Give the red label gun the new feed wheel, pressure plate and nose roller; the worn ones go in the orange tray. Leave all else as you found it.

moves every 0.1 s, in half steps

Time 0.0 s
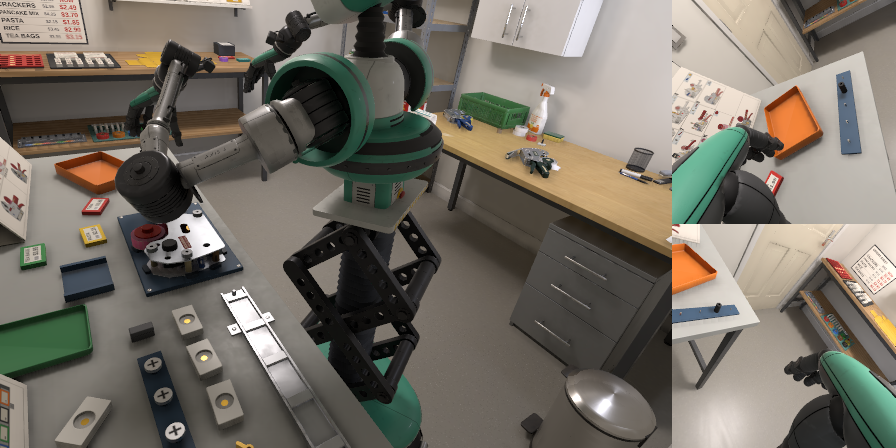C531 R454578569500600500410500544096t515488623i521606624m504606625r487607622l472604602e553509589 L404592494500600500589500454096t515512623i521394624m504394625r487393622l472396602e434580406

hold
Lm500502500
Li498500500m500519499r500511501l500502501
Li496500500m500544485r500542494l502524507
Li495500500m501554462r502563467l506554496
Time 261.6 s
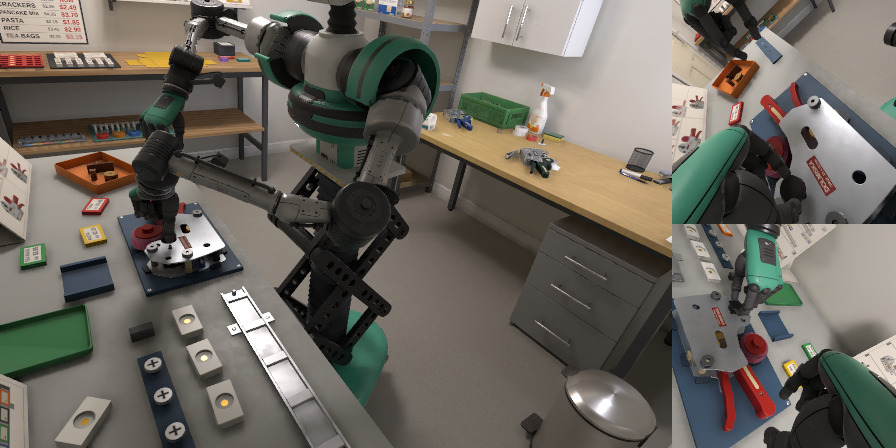C531 R415597479500600500465500406020t515523625i515571626m507543574r490540566l479539559e411533586 L429616426501600496549496413013t514473624i516434626m507455563r489457556l478458551e518584402

hold
hold
hold
R500500502
hold
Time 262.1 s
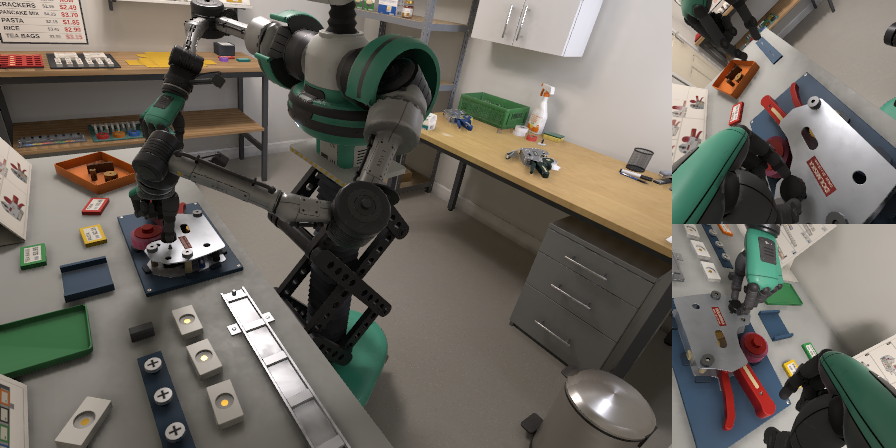C531 R414597479500600500465500406020t515523625i515571626m507543574r490540566l479539559e411533587 L429616426501600496549496413013t514473624i516434626m507455563r489457556l478458551e518583402

hold
R502500500
hold
L500502498
L501510496502500502500t503486497i501514496
L501514494504500503500
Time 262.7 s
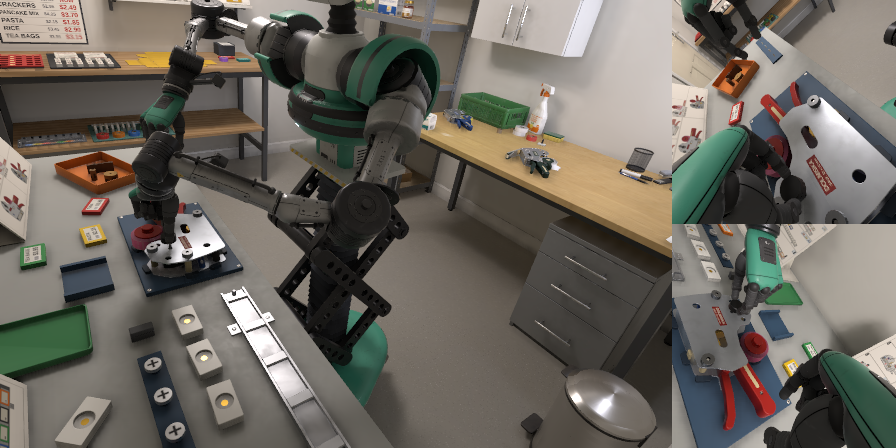C531 R415597480500600500465500406020t515523625i515571626m507543574r490540566l479539559e411533587 L429617426500600497549497413013t514473624i516434626m507455563r489457556l478458551e518584402

L501514496
L500512498
L500510500
L502510500
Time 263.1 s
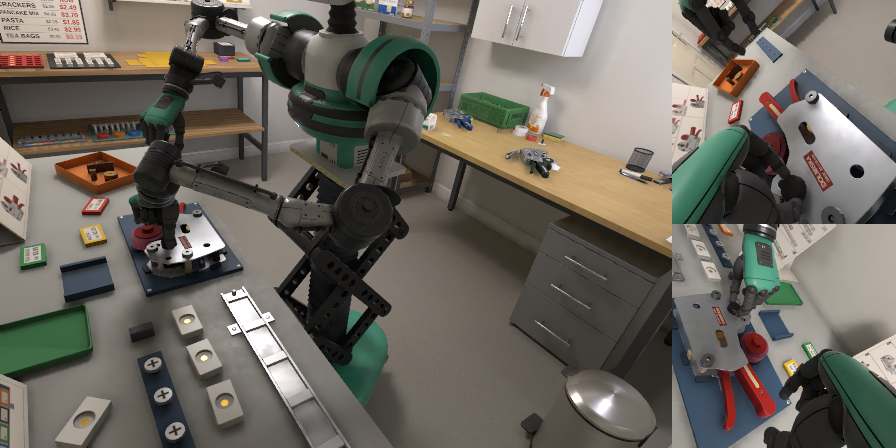C531 R415597480500600500465500406020t515523625i515571626m507543574r490540566l479539559e411533587 L429619425500600498549498413013t516473624i515434625m507455563r489457556l478458551e519585402

L500508502
hold
L498504500t500486496i502513496
hold
hold
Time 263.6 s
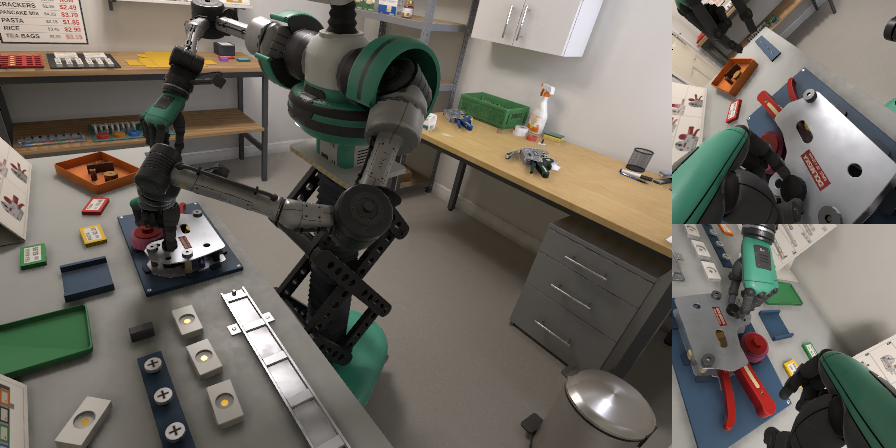C531 R415597480500600500465500406020t515523625i515571626m507543574r490540566l479539559e411533587 L429620425500600498549498413013t516473624i516435625m507455563r489457556l478458551e519585402

L500502500
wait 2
Lt500491498i501507498
L500500500t500499500i500501500
L500498500t500501500i500499500
L500496500t500501500i500499500
L500490500t500502500i500498500
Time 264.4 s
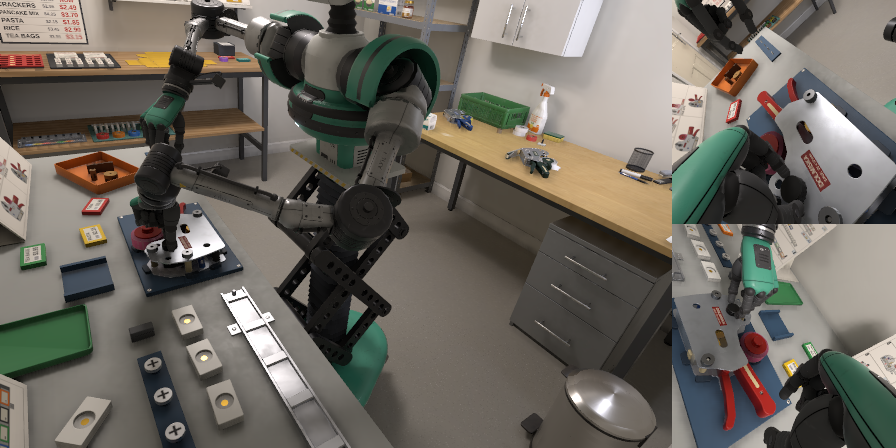C531 R415597480500600500465500406020t515523625i515571626m507543574r490540566l479539559e411533587 L429620425500600498549498413016t516475625i516433625m507455563r489457556l478458551e519585402

L500484498t500502500i500498500
L505482495502504500500t500504500i500495500m500501503r500502502l500501502
L510484489504506501500m500501506r500501504
L518490475t499502500m500500506r501503505l501502505
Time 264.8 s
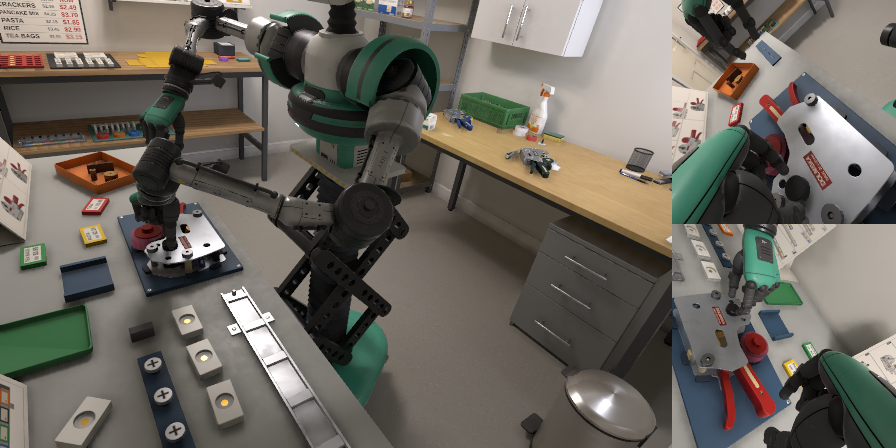C531 R415597480500600500465500406020t515523625i515571626m507543574r490540566l479539559e411533587 L430617424499600499547499412021t516479625i516428625m507456566r490459558l478459553e519584402

L522498465t499501500m499500506r500501506l500501504
L516504474i499499500m499501505r500500504l500500503
L506508489m500501504r500499503l500500502
L500510500m500500502r500500502
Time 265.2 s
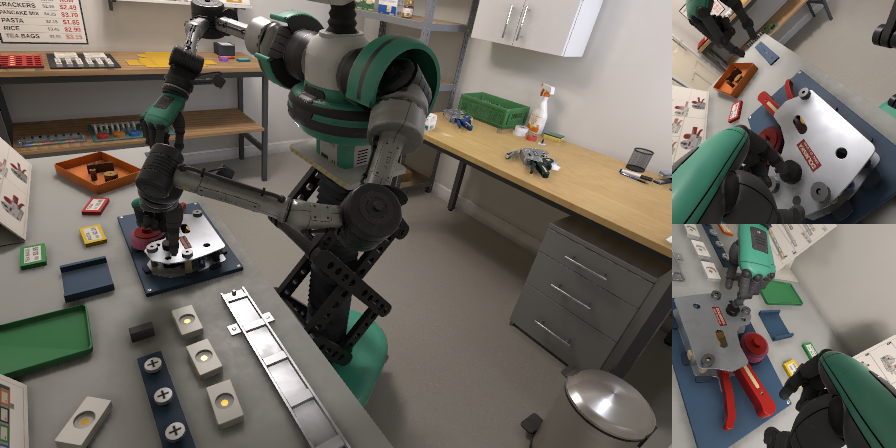C531 R415597480500600500465500406020t515523625i515571626m507543574r490540566l479539559e411533587 L433617419499600500547500412022t515479625i515427625m506457572r490459563l478460557e522583400

L500512502r500500502l501500501
L500510500l501500501
L500514500m500500501r500500501
L500518500l500501501
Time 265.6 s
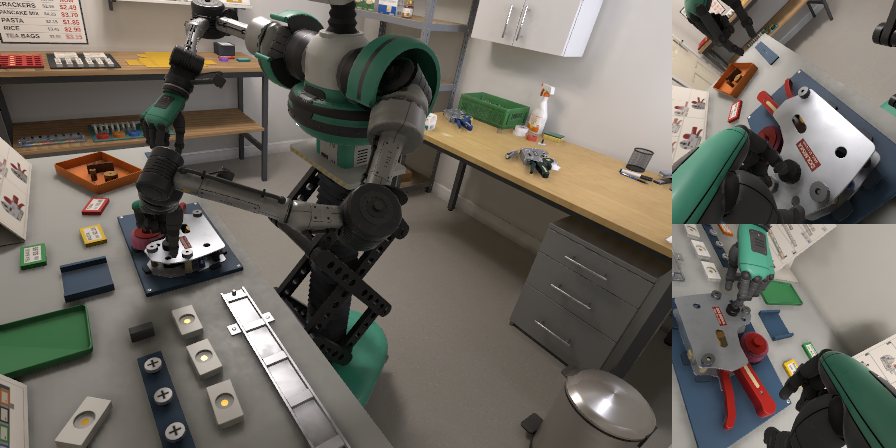C531 R415597480500600500465500406020t515523625i515571626m507543574r490540566l479539559e411533587 L432618419499600500547501412022t515480625i515428625m506457574r490459566l479460558e522584401

L500520498i500499501
Li500498501
L500516498
L502510498
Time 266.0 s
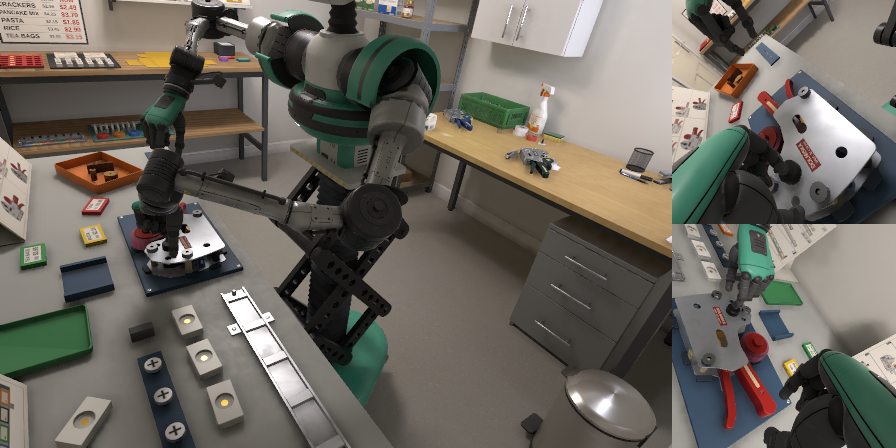C531 R415597480500600500465500406020t515523625i515571626m507543574r490540566l479539559e411533587 L432618419498600501547501412022t515480625i515428625m506457574r490460566l478461559e522584401

L502504498i500497501
L502494500
L502486500
L500486502
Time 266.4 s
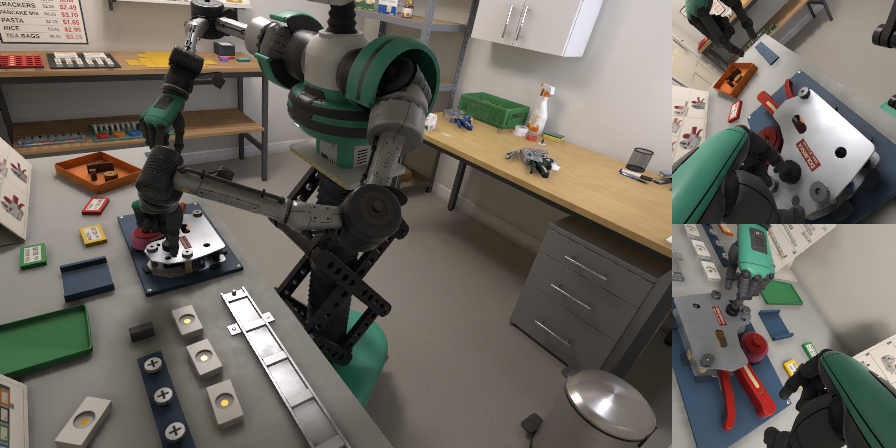C531 R415597480500600500465500406020t515523625i515571626m507543574r490540566l479539559e411533587 L433617419499600500547500412023t515480625i515425626m506457574r490460566l478461559e522584401

Li500501500
hold
hold
L489500519t500501500
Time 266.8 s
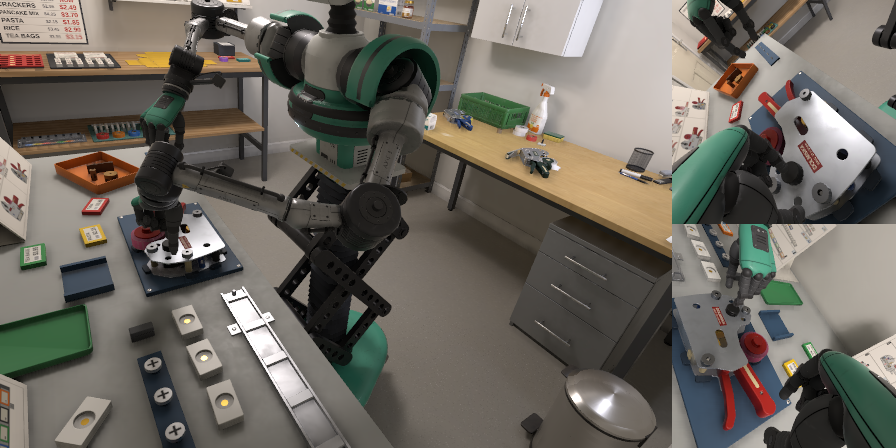C531 R415597480500600500465500406020t515523625i515571626m507543574r490540566l479539559e411533587 L432616419500600500547500412023t515480625i515426626m506457574r490460566l478461559e522583400

L481502533
L483510534
L491518519
L497524506
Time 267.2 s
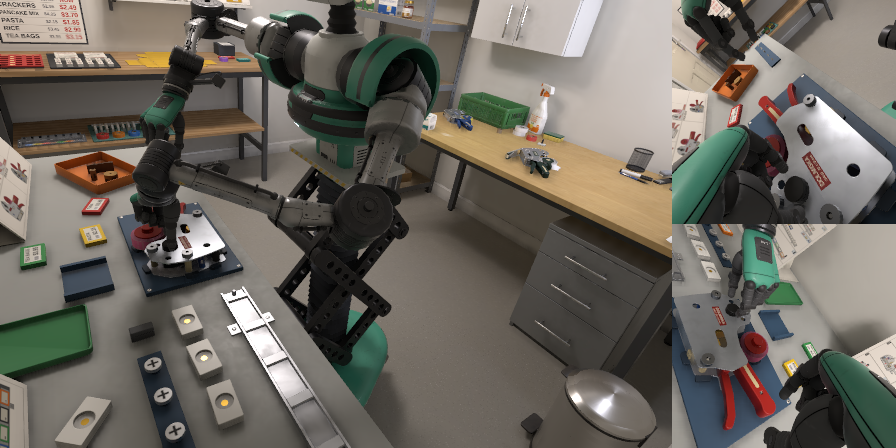C531 R415597480500600500465500406020t515523625i515571626m507543574r490540566l479539559e411533587 L429618425500600500547500412024t515480625i515426626m506457574r490460566l478461559e519585402

L500520500
L500512498
hold
hold
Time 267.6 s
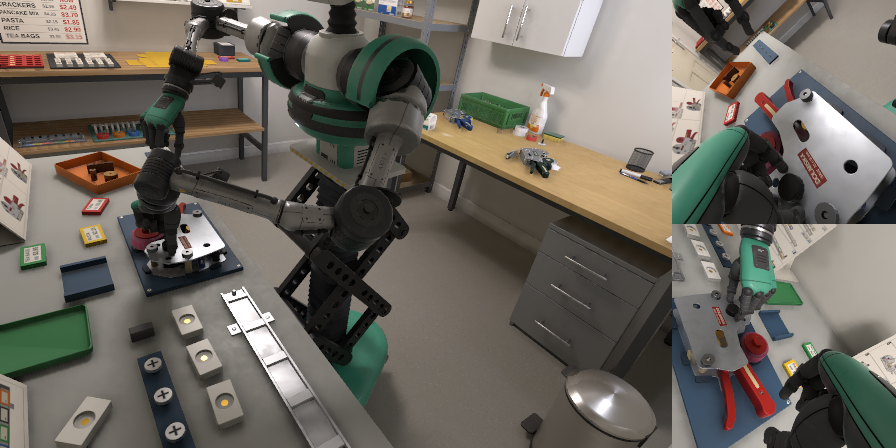C531 R415597480500600500465500406020t515523625i515571626m507543574r490540566l479539559e411533587 L429621425500600500547500412024t515480625i515426626m506457574r490460566l478461559e519586403

hold
Lt500494500i500507500
hold
Lt500495500i500507500
Lt500495500i500503499
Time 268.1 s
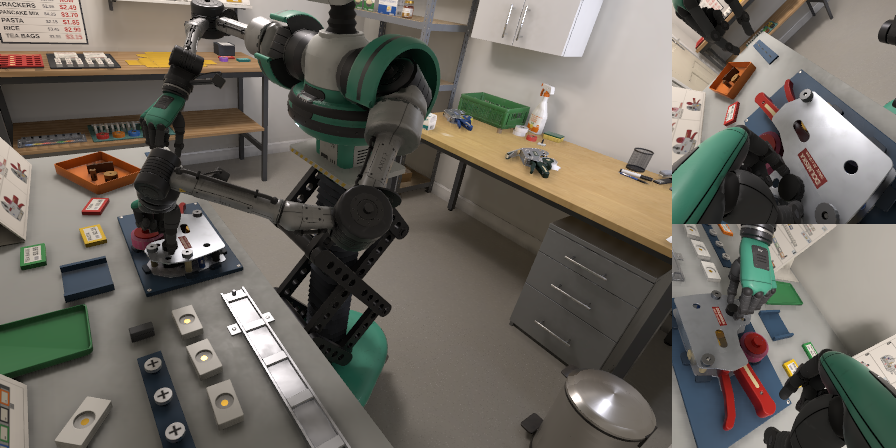C531 R415597480500600500465500406020t515523625i515571626m507543574r490540566l479539559e411533587 L429621425499600500547500412016t515475625i515431626m506457574r490460566l478461559e519586403

Lt500499500i500505499
Lt501495499i501509498m500500499r500500499
Lt501489497i502515496m500500497r500500497l501500497
Lt501485496i502518495
L502498500t501486496m500500497r500500497
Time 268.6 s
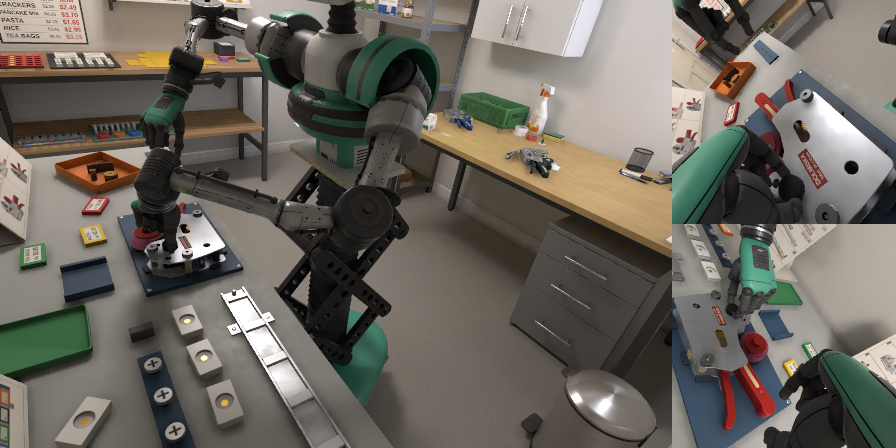C531 R415597480500600500465500406020t515523625i515571626m507543574r490540566l479539559e411533587 L429621425499600500547500412012t515472624i515434626m506457572r490460563l479461557e519586403

Lt501485496i503518495m500500497r500500497l501499498
L500496500m500500497l501499498
Lm500500497r500500497l500499498
L502496500i502517495m500500497l500500498
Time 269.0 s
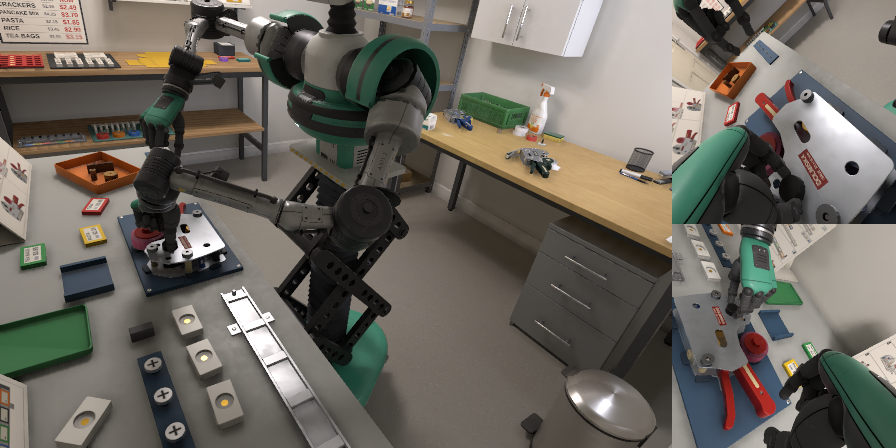C531 R415597480500600500465500406020t515523625i515571626m507543574r490540566l479539559e411533587 L429621425500600500547500412012t515473624i516434626m506457568r490460560l479460554e519586403

Lt501486496m500500497r500499497l500500498
hold
Lt501487497i502515496m500500497r500499498l500499498
Lt501488497m500499498
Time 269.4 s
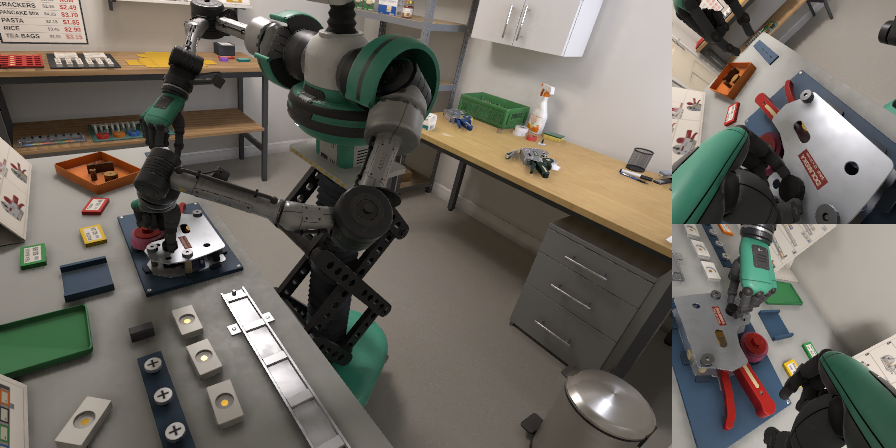C531 R414597480500600500465500406020t515523625i515571626m507543574r490540566l479539559e411533587 L429621425499600500547500412012t515473624i515434626m506457565r490459558l479460552e519586403

Lt501494498i501507498m500500499l500499500
L500498498t500500499i500501500m500500502r500500501l500501501
L500500498t500501500i500499500l500501501
L502498500t500502500i500499500
